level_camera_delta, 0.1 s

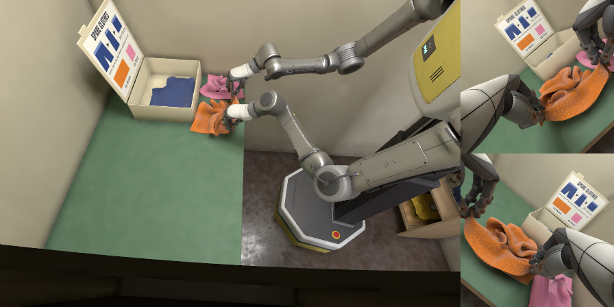R 43 771 775, -15 99 -1, -99 -15 -7, 0, tips 17 42 135, 26 56 136, 6 55 136, -11 52 131. L 33 770 589, -15 99 3, 96 16 -22, 0, tips 17 -41 134, 25 -56 136, 8 -56 136, -11 -51 132. Base. Camera 1654, 3 87 50, 100 -3 0

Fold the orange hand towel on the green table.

R500500500t505537482i495479491m500488493r500500500 L500500500500500500501t504466484i495519491m498511495r500499500 B500500500
